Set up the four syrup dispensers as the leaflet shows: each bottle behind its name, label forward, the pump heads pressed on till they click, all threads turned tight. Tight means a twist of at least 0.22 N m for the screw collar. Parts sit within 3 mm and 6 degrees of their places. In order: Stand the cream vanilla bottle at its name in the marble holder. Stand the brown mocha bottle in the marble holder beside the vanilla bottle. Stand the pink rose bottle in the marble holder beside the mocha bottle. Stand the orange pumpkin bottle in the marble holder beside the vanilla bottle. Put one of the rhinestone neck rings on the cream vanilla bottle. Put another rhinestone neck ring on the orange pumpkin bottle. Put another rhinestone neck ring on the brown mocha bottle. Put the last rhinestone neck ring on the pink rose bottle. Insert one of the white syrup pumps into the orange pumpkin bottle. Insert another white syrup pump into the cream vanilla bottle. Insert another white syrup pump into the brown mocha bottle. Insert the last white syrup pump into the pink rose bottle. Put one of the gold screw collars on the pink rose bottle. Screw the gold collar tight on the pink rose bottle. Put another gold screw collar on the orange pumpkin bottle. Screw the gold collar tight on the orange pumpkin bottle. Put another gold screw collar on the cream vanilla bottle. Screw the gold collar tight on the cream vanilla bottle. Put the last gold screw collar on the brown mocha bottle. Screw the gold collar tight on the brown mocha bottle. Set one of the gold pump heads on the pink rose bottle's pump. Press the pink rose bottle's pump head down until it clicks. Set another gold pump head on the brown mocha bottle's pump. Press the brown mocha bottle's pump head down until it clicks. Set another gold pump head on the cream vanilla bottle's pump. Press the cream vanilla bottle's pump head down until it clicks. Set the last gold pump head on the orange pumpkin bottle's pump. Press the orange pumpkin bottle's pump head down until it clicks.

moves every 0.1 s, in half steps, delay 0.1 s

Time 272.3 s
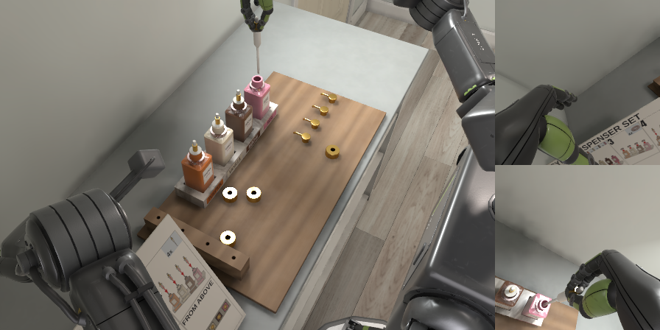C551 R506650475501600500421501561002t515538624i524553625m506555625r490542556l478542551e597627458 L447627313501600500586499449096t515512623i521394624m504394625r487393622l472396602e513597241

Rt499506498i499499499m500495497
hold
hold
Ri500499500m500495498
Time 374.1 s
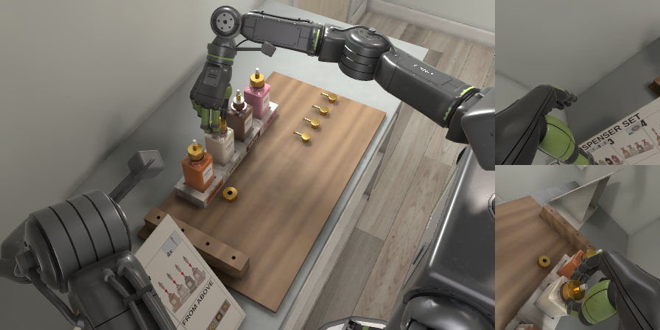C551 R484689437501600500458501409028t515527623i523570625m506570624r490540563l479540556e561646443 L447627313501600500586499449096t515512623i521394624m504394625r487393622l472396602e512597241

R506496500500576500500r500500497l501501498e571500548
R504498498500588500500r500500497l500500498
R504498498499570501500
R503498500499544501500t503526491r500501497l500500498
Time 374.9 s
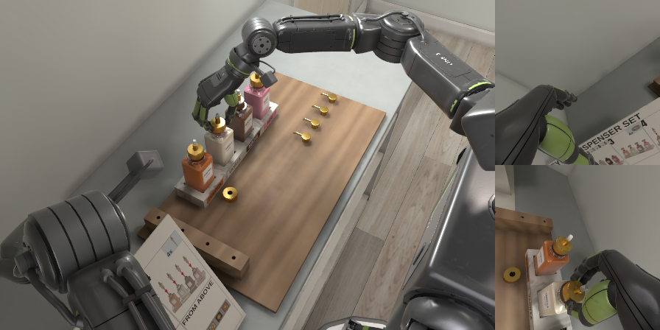C551 R483689436500600499405500467027t515527624i523568625m505569625r490541557l479541552e580644455 L447627313501600500586499449096t515512623i521394624m504394625r487393622l472396602e512597241

R503500500500526500500
R503500500500528500500r500502499
R504500501501542499500
R503500500501564499500
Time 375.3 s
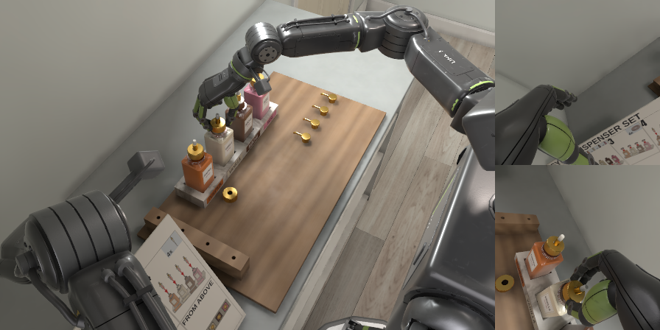C551 R483689436500600499401500489027t515527624i523568625m505569625r490543556l478542551e582642456 L447627313501600500586499449096t515512623i521394624m504394625r487393622l472396602e512597241

R503502500500576500500
R503502500500574500500
R501500501499566499500
R501500501499552499500
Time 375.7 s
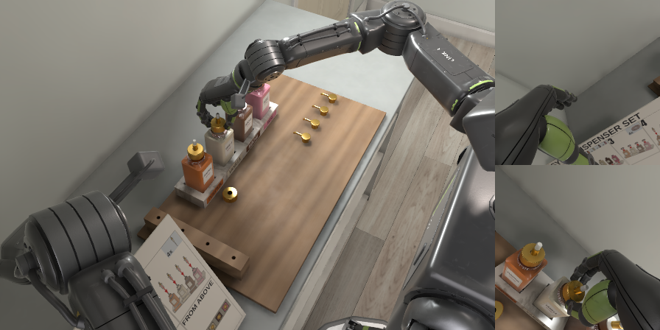C551 R483689436500600500409500541027t515527624i523568625m505569625r490543556l478542551e579638454 L447627312501600500586499449096t515512623i521394624m504394625r487393622l472396602e512597241

R503500500501538499500
R503500500501532499500
R501500501500532500500
R503500500500532500500
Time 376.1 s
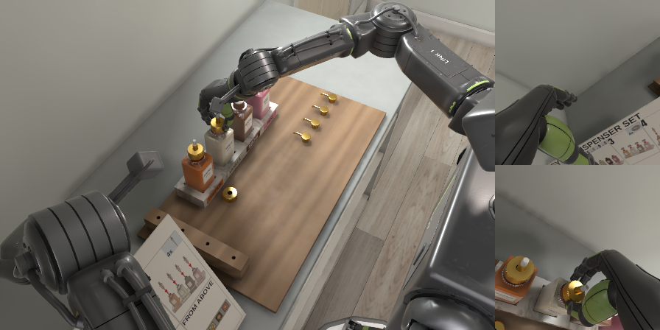C551 R483689436500600500425500566027t515526624i523568625m505569625r490543556l478542551e574637451 L447627313501600500586499449096t515512623i521394624m504394625r487393622l472396602e512597241

R504500501500532500500
R501500501499532499500
R501500501499532499500
R503500500500532500500
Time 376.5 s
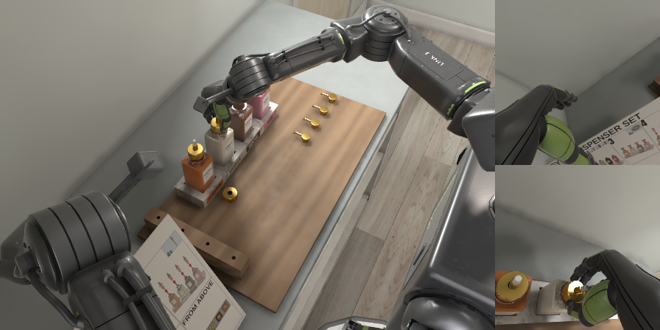C551 R483689436500600499443500582027t514526624i523568625m505569625r490543556l478542551e569637449 L447627312501600500586499449096t515512623i521394624m504394625r487393622l472396602e512597241

R504500501501530499500
R504500501501522499500
R504502501500516500500
R504500501500512500500
